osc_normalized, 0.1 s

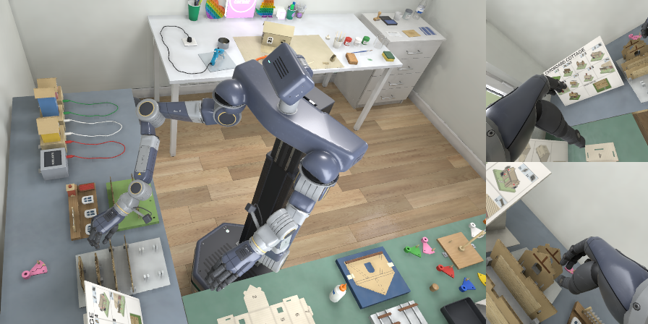R 641 -201 893, 38 1 -93, 93 2 38, 18, tips 15 30 125, 24 63 126, 7 63 125, -10 41 66, -21 39 60. L 450 221 1110, 18 -4 -98, -97 17 -18, 96, tips 15 12 123, 21 -106 124, 4 -106 125, -13 -107 122, -28 -104 102. Base. Camera 867 487 2147, -54 -40 -74, -72 68 17

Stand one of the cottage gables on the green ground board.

[0.036, 0.027, 0.008, 0.017, 0.057, -0.096, 0.62, 0.000, 0.000, 0.000, 0.000, 0.000, 0.000, 0.000, 0.000, 0.000, 0.000, 0.000, 0.000, 0.000, 0.000, 0.000, 0.000, 0.000, 0.000, 0.000, 0.000, 0.000, -1.00, 0.000, 0.000, 0.000, 0.000, 0.000, 0.000, 0.000, 0.000, 0.000, 0.000, 0.000, 0.000, 0.000, 0.000, 0.000, 0.000, 0.000, 0.000]
